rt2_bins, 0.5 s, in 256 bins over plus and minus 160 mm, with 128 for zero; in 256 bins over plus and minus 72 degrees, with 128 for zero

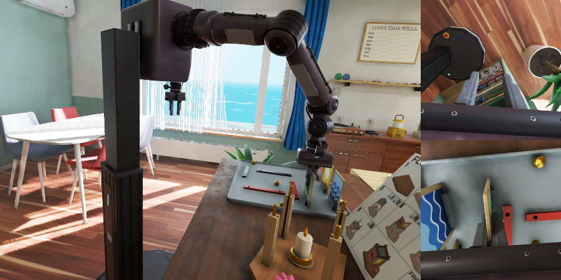R 343 -568 83, -1 0 -100, -58 81 0, 3. L 298 235 217, 0 0 -100, 100 1 0, 36. Base. Camera -471 -902 422, 66 71 -25, 74 -67 7

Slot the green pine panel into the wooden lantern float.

0 105 116 178 129 127 104 255 128 128 128 128 128 128 171 128 128 128
